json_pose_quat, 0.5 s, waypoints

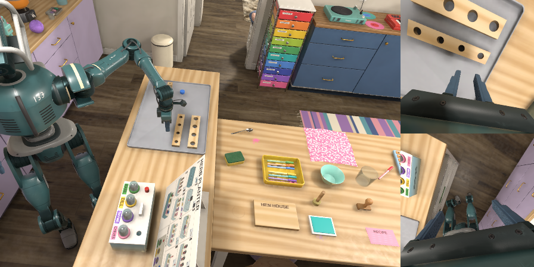R 383 -165 378, 0 0 -100, 0 -100 0, 110. L 216 540 96, 3 3 -100, 87 -49 1, 31. Base. Camera 1084 87 1084, -55 42 -72, 54 84 7
{"right": {"position": [0.383, -0.165, 0.378], "rotation": [0.001, -1.000, 0.000, 0.000], "gripper": 0.110}, "left": {"position": [0.216, 0.540, 0.096], "rotation": [0.007, -0.863, -0.504, -0.023], "gripper": 0.031}, "base": [0.000, 0.000, 0.000]}

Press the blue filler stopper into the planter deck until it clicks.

{"left": {"position": [0.122, 0.626, 0.083], "rotation": [0.017, -0.777, -0.629, -0.026]}}
